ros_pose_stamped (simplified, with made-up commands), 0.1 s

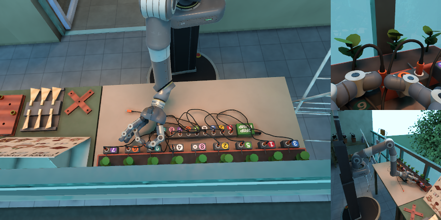R 691 -293 106, 87 -45 -20, -47 -88 -5, 2, tips 0 -18 161, 30 94 177, 0 7 159, -30 94 177. Base. Camera 959 -177 1009, -42 0 -91, 14 99 -7
pose: {position: {x: 0.6913, y: -0.2934, z: 0.1063}, orientation: {x: 0.746, y: -0.204, z: 0.620, w: 0.133}}
gripper: {position: 0.0022}
thumb: {thumb_x: 0.0000, thumb_y: -0.0182, thumb_z: 0.1612}
index: {index_x: 0.0303, index_y: 0.0940, index_z: 0.1766}
middle: {middle_x: 0.0000, middle_y: 0.0072, middle_z: 0.1588}
ring: {ring_x: -0.0303, ring_y: 0.0943, ring_z: 0.1765}
base: {forward: 0.0000, left: 0.0000, turn_left: 0.000}

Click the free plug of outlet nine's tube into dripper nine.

pose: {position: {x: 0.6942, y: -0.2892, z: 0.1072}, orientation: {x: 0.745, y: -0.203, z: 0.621, w: 0.133}}
gripper: {position: 0.0000}
thumb: {thumb_x: 0.0000, thumb_y: -0.0003, thumb_z: 0.1492}
index: {index_x: 0.0303, index_y: 0.0943, index_z: 0.1771}
middle: {middle_x: 0.0000, middle_y: -0.0118, middle_z: 0.1468}
ring: {ring_x: -0.0303, ring_y: 0.0935, ring_z: 0.1770}
